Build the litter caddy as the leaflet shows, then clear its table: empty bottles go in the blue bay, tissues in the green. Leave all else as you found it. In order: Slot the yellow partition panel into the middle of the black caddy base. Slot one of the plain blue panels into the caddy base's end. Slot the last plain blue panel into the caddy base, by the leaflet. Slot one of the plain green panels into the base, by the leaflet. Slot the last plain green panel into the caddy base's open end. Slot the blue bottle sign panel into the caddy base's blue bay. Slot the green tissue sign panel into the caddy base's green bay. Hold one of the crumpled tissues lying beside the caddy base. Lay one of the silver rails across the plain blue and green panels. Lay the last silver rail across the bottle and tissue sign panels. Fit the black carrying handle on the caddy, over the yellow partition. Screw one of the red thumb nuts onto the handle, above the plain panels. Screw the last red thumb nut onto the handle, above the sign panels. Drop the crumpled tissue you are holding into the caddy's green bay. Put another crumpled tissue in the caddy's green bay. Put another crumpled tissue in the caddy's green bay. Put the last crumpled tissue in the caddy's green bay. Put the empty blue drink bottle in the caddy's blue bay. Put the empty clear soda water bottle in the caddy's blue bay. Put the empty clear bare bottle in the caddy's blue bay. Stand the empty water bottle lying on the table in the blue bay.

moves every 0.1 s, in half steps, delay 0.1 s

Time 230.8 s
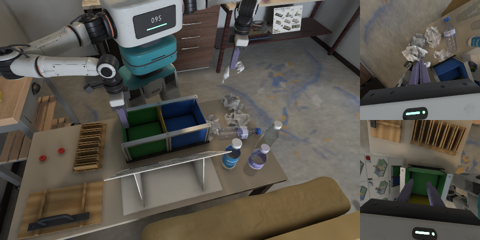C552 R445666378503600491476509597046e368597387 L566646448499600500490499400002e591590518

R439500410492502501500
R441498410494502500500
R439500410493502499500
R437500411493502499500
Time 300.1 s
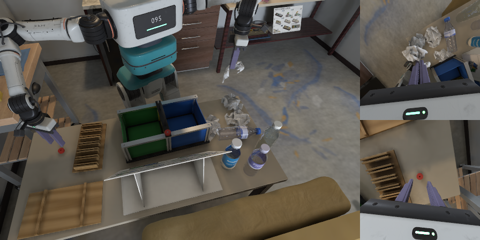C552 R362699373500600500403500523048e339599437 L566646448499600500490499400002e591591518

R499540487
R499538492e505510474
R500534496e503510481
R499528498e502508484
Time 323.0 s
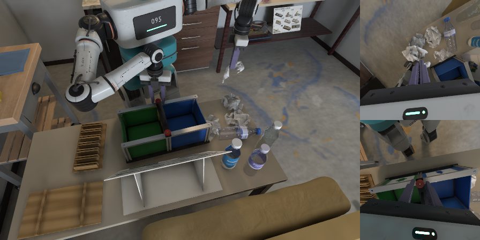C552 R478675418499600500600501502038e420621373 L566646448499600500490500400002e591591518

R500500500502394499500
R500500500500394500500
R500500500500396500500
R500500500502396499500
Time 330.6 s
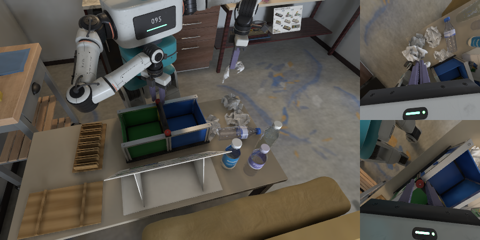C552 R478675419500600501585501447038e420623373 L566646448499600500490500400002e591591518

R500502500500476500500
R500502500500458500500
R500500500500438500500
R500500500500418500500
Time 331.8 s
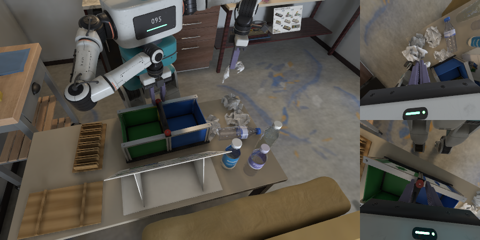C552 R478676418500600500584500554038e420620373 L566646448499600500490500400002e591591518

R500500500500422500500
R500500500502402499500
R500500500502396499500
R500500500500410500500
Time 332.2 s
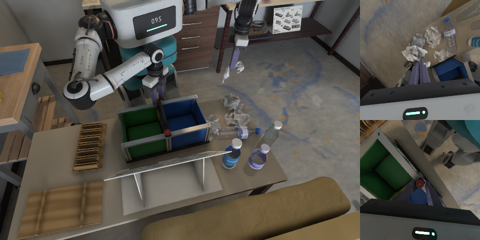C552 R478676418500600500544500590038e420617372 L566646448499600500490500400002e591591518

R500500500500438500500
R500500500500458500500
R500500500500466500500
R500500500500466500500
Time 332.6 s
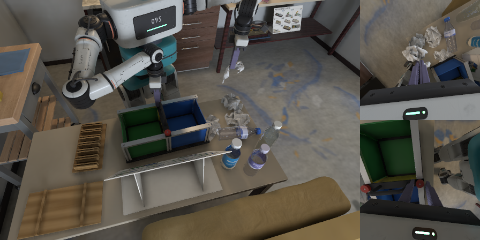C552 R478676418500600500493500600038e420616372 L566646448499600500490500400002e591591518

R500500500500466500500
R500500500500450500500
R500500500500422500500
R500500500502402499500
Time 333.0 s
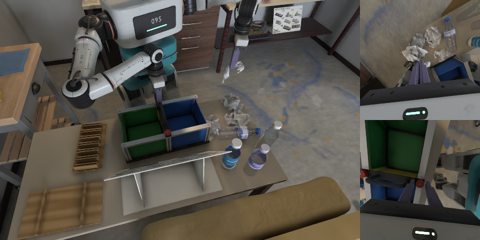C552 R478676418500600500463500593038e420616372 L566646448499600500490500400002e591591518

R500500500503394501500
R500500500500394500500
R500500500500394500500e501484497
R500500500500394500500
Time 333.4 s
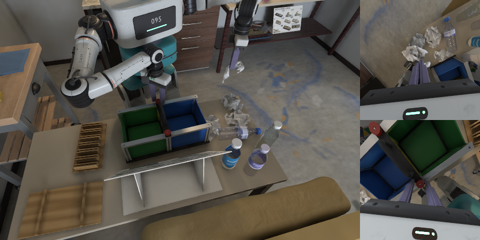C552 R478676418500600500413499549038e420614372 L566646448499600500490500400002e591591518

R500500500500396500500
R500500500500396500500
R500498500501394502500
R500500500501394502500
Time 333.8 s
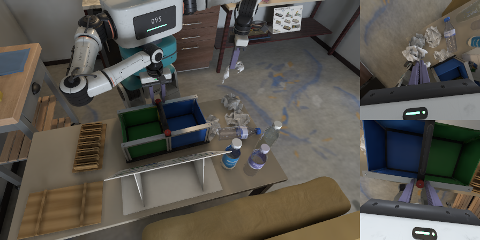C552 R478676418500600500407500463038e420612371 L566646448499600500490500400002e591591518

R500500500502394499500
R499500498502394499500
R500500500500394500500
R500500500500400500500
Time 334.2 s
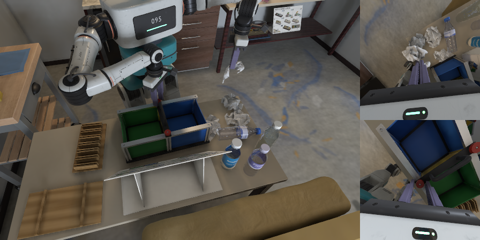C552 R478676418500600501463501407038e420610371 L566646448499600500490500400002e591591518

R500500500500412500500
R500500500500430500500
R500500500500448500500e502490499
R500500500500468500500
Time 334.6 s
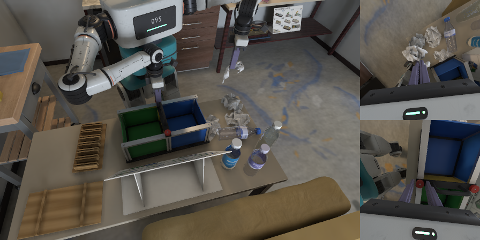C552 R478676418500600500528500404038e420609371 L566646448499600500490500400002e591591518

R500500500500486500500
hold
hold
R500500500500502500462
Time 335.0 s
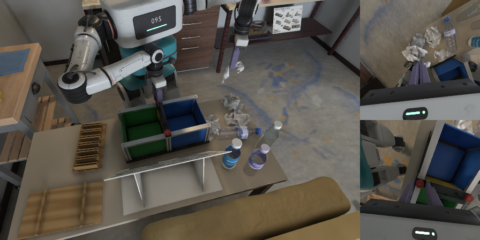C552 R478676418500600500543500410038e420608371 L566646448499600500490500400002e591591518

hold
hold
hold
hold
hold
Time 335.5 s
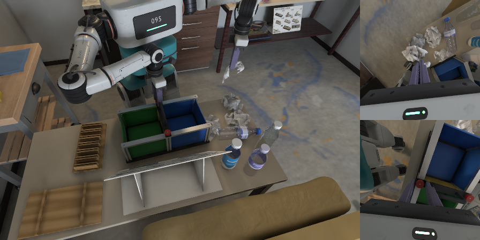C552 R478676418500600500542500409038e420608371 L566646448499600500490500400002e591591518

hold
hold
R500500500500508500500
R500500500500522500500
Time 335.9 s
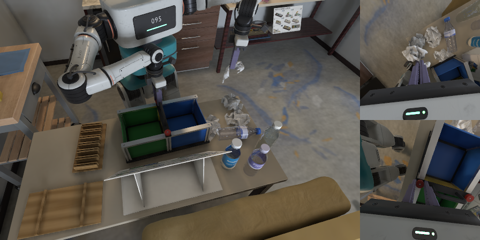C552 R478676418500600500542500409027e420608371 L566646448499600500490500400002e591591518

R500500500500542500500
R500500500500564500500
R500500500500582500500
R500500500498594501500
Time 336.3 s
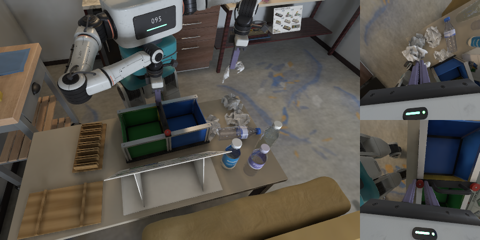C552 R478676418500600500512501401027e420609371 L566646448499600500490500400002e591591518

R500500500498602501500
R500500500498606501500
R500500500498606501500e502500499
R500500500498604501500
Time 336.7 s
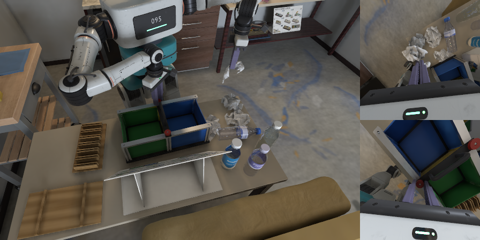C552 R478676418500600501440500420027e420611371 L566646448499600500490500400002e591591518

R500500500498604501500
R500500500498606501500
R500500500498606501500
R501498502498606501500
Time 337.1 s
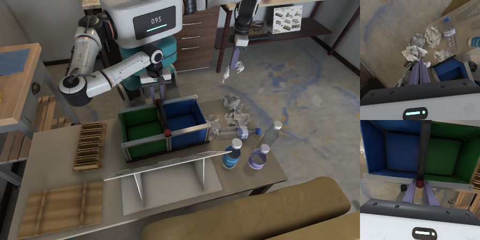C552 R478676418500600501401500487027e419612371 L566646448499600500490500400002e591591518

R501498502499590503500
R501498502501560502500
R501498502500542500500
R501498502500536500500
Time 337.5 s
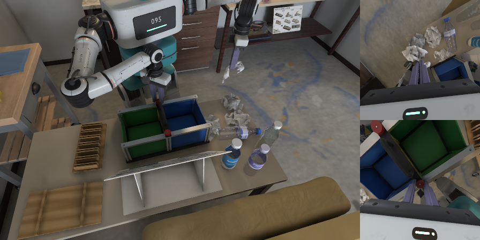C552 R478676418500600500413500549027e420614371 L566646448499600500490500400002e591591518

R501498502500534500500
R503498501500534500500
R503498501500534500500
R503498501500534500500
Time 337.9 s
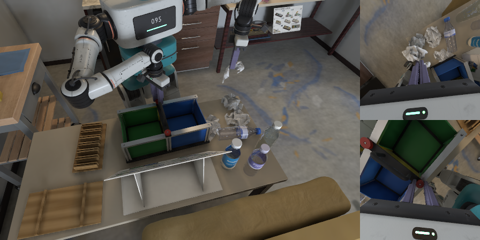C552 R478676418500600500430500571027e420615372 L566646448499600500490500400002e591591518

R503498501500536500500e502496499
R503498501500536500500
R503498501500534500500
R503498501500534500500
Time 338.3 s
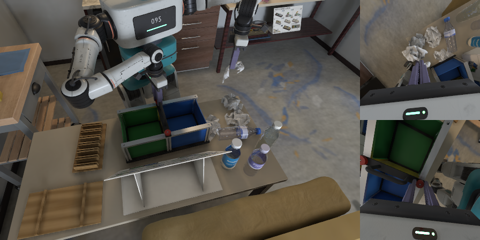C552 R478676418500600500451500587027e420615372 L566646448499600500490500400002e591591518

R503498501500550500500
R503498501500580500500
R502498499500600500500
R502498499500604500500
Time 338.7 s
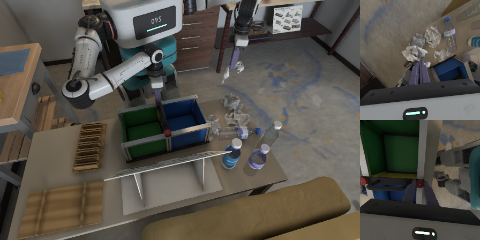C552 R478676418499600500491500600027e420616372 L566646448499600500490500400002e591591518

R502498499500604500500
R502498499498606501500
R502498499498590501500e502502499
R502498499498562501500
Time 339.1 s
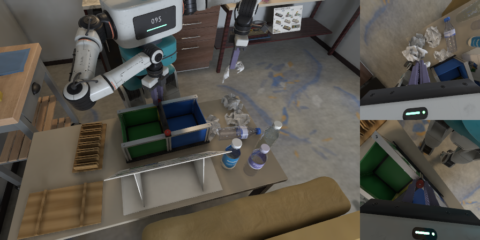C552 R478676418500600501565500576027e420619372 L566646448499600500490500400002e591591518

R502498499498542501500
R502498499498536501500
R502498499498534501500
R502498499498534501500
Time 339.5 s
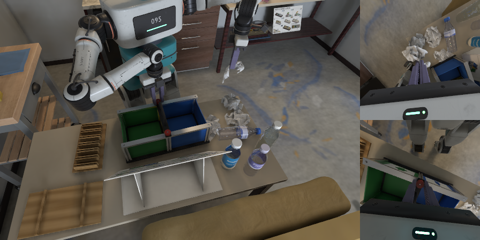C552 R478676419500600501589500546027e419619373 L566646448499600500490500400002e591591518

R502498499498552501500
R502498499498580501500
R502498499498580501500
R502498499498554501500
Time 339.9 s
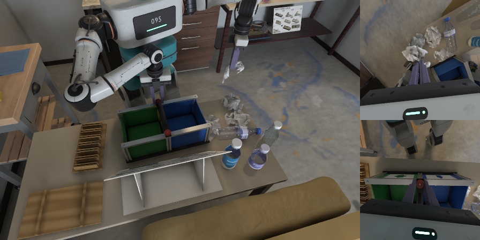C552 R478676419500600501600500505027e419621373 L566646448499600500490500400002e591591518

R502498499498534501500
R500498500498526501500
R500498500498526501500
R500498500500526500500
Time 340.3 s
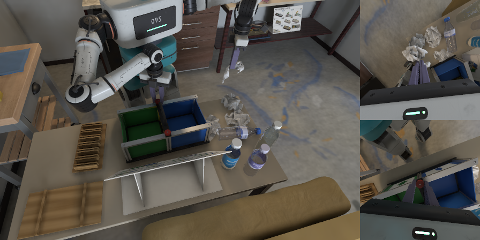C552 R478676419500600500597500475027e420622373 L566646448499600500490500400002e591591518

R500498500500528500500
R500498500500532500500
R500498500500526500500
R500498500500512500500
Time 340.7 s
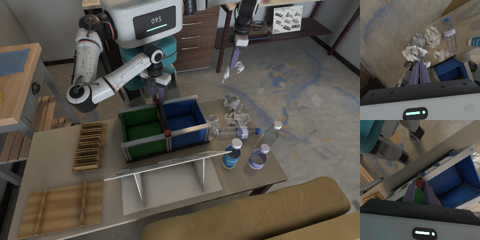C552 R478676418500600500588500452027e420623374 L566646448499600500490500400002e591591518

hold
hold
R500498500500500500511
hold
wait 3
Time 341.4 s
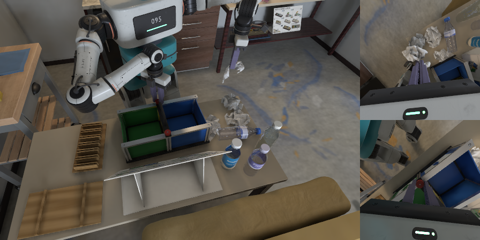C552 R478676418500600500585500448027e420623374 L566646448499600500490500400002e591591518

hold
R500500500501492502500e504492498
R500502500500478500500
R500502500500458500500
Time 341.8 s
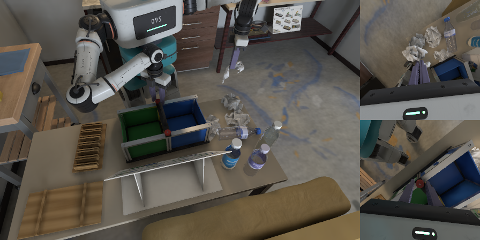C552 R478676418500600500586501450038e420623373 L566646448499600500490500400002e591591518

R500500500500436500500
R500500500500420500500
R500500500500408500500
R500500500500400500500
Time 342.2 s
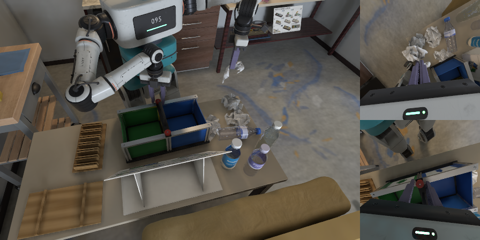C552 R478676418500600500600500492038e420621373 L566646448499600500490500400002e591591518

R500500500502398499500
R500500500502400499500
R500500500500400500500
R500500500500398500500
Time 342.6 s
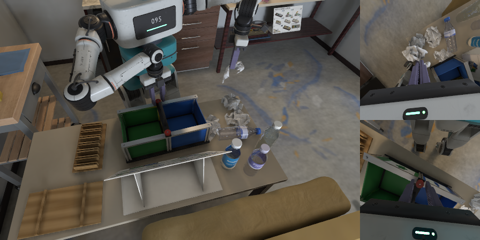C552 R478676418500600500577500563038e420619373 L566646448499600500490500400002e591591518

R500500500500398500500e501486497
R499500498500400500500
R500500500502400499500
R500500500503398501500
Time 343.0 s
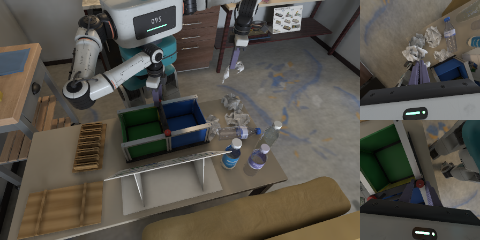C552 R478676418500600500511500599038e420617372 L566646448499600500490500400002e591591518

R500500500500398500500
R500500500500398500500
R500500500500398500500
R500500500502400499500e499484498
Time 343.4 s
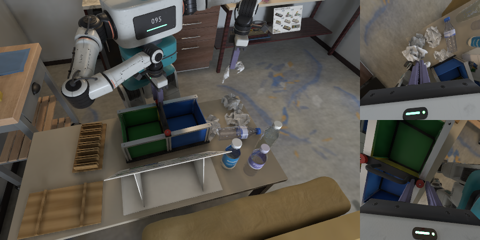C552 R478676418500600500438500579038e420615372 L566646448499600500490500400002e591591518

R500500500502400499500
R500498500500398500500
R500498500500398500500
R500500500500398500500
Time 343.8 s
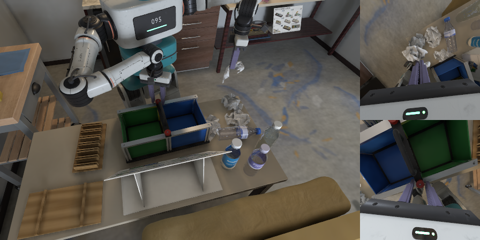C552 R478676418500600500401500514038e420612371 L566646448499600500490500400002e591591518

R500502500501400502500
R500500500501400502500
R500500500500398500500
R500500500500404500500
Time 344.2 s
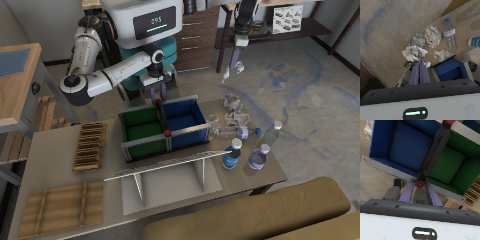C552 R478676419499600500419500441038e420611371 L566646448499600500490500400002e591591518

R500500500500414500500
R500500500502428499500e497486499
R500500500502448499500
R500500500500468500500
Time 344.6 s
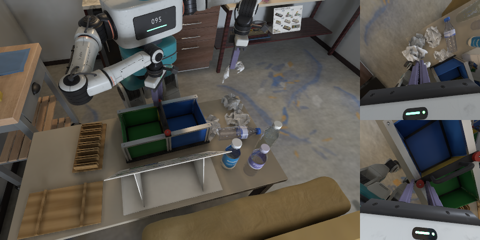C552 R478676419500600500472500404038e420609371 L566646448499600500490500400002e591591518

R500500500
hold
R500500500500500500500
R500500500500500500462
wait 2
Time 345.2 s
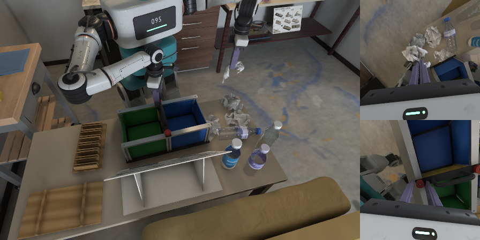C552 R478676419500600500486500401038e420609371 L566646448499600500490500400002e591591518

hold
hold
hold
R500500500500508500500
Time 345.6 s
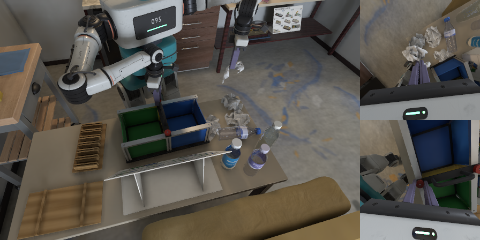C552 R478676418500600500486500401025e420609371 L566646448499600500490500400002e591591518

R500500500500524500500
R500500500500544500500
R500500500500562500500
R500500500500580500500
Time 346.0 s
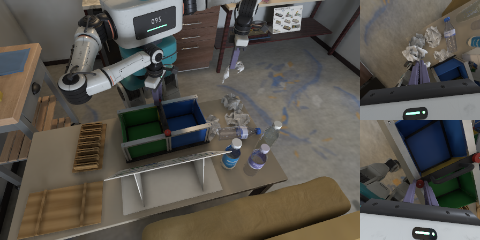C552 R478676418500600500463500407025e420609371 L566646448499600500490500400002e591591518

R500500500500592500500
R500500500498600501500
R500500500498602501500
R500500500498602501500
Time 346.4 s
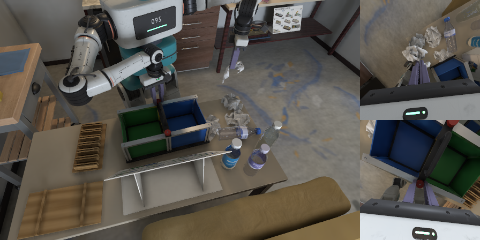C552 R478676418500600501411500454025e420611371 L566646448499600500490500400002e591591518

R500500500498602501500
R500500500498602501500
R501498502498602501500
R501498502498598501500e504502500
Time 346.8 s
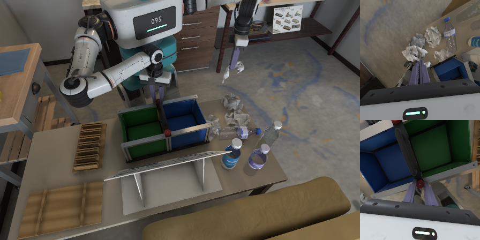C552 R478676418500600500404500529025e419613371 L566646448499600500490500400002e591591518

R501498502500588500500
R501498502500574500500
R502498499500560500500
R502498499500552500500
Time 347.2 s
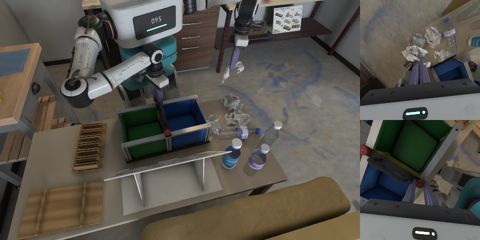C552 R478676418500600500439500580025e419615372 L566646448499600500490500400002e591591518

R502498499498552501500
R503498501498552501500
R503498501500550500500
R502498499500544500500
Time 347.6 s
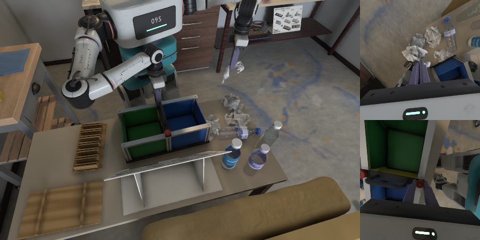C552 R478676418499600500473499596025e420616372 L566646448499600500490500400002e591591518

R502498499500532500500
R502498499500522500500
R500500500500492500500
hold
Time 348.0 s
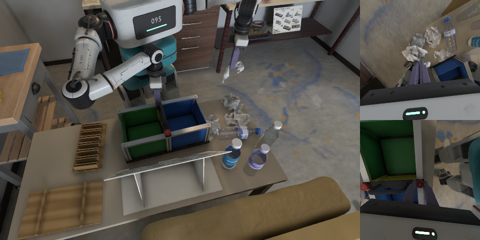C552 R478676418499600501492499600025e420617372 L566646448499600500490500400002e591591518

hold
hold
hold
R500500500500512500500
R500500500500528500500
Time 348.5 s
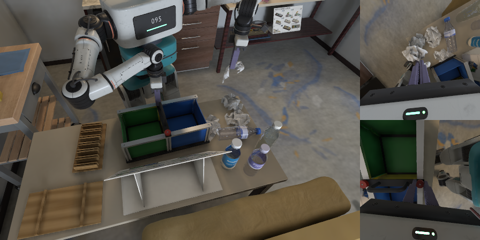C552 R478676418499600500487499599025e420616372 L566646448499600500490500400002e591591518

R500500500500538500500
R500500500500542500500
R500500500500542500500
R500500500500538500500
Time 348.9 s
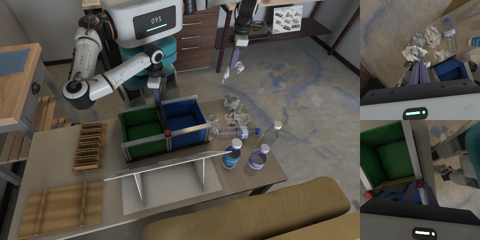C552 R478676418500600501513499599025e420617372 L566646448499600500490500400002e591591518

R500500500500526500500
hold
hold
hold
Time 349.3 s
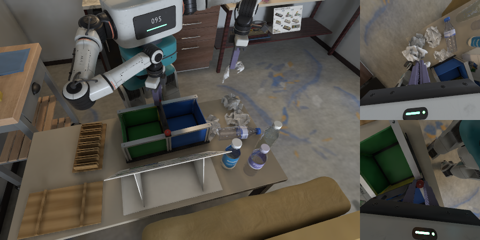C552 R478676418500600501526499597025e419618372 L566646448499600500490500400002e591591518

hold
hold
R500502500
hold
hold
R500502500500502500515
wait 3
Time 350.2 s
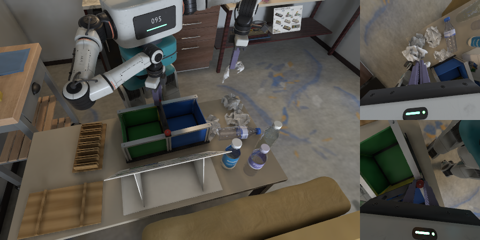C552 R478676418500600501527500596029e419618372 L566646448499600500490500400002e591591518

hold
hold
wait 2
R499482498
R496464495500498500540
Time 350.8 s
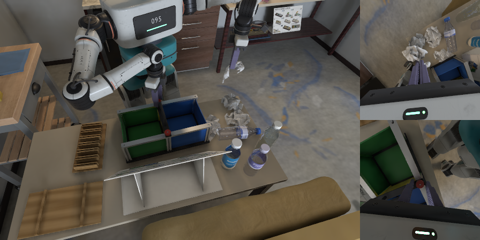C552 R478676418500600501527499596040e419618372 L566646448499600500490500400002e591591518

R487456484500490500540
R477454471500480500540
R465456458500472500540
R457462448501468502539
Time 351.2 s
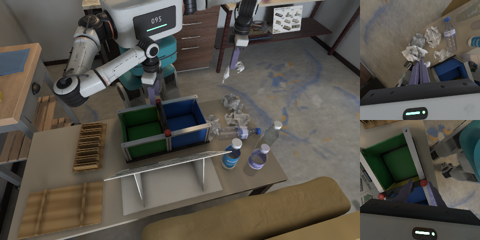C552 R474666414500600501517499599061e415613371 L566646448499600500490499400002e591591518

R454466446501464502500
R456466445500464500500
R456466445498464501500
R456466445498464501500
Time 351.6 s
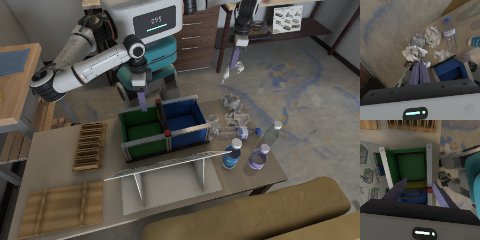C552 R464658402500600501490499600089e399608373 L566646448499600500490499400002e591591518

R456466445500464500500
R456466445501464502500
R456466445499464503500
R456466445498464501500
